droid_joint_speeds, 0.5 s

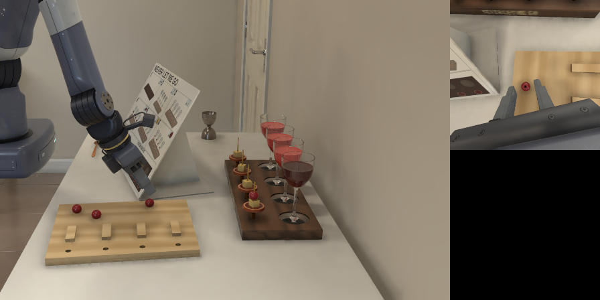R joints 40 46 110 72 28 50, 431 -181 889, 46 20 -86, 41 -91 1, 35. Torso joints 570. Base. Camera 500 -1331 1348, 9 95 -31, 100 -8 3

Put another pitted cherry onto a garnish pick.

[0.01, 0.02, 0.02, 0.05, -0.01, -0.07, 0.68, 0.000, 0.000, 0.000, 0.000]
